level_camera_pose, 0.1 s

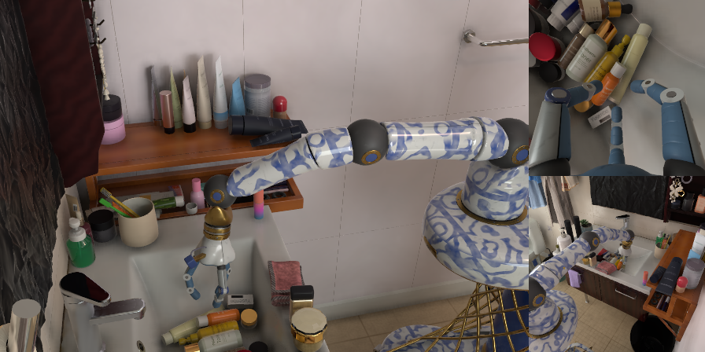R -123 909 903, -11 95 -28, -49 20 85, 47, tips 0 -32 146, 27 16 146, -27 16 146. Camera 991, 0 54 84, 100 0 0
R469727476489595472451520585047t500500500i500500500m500500500

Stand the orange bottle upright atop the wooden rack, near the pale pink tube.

R469730475488595471451520585049i501501500m499501500
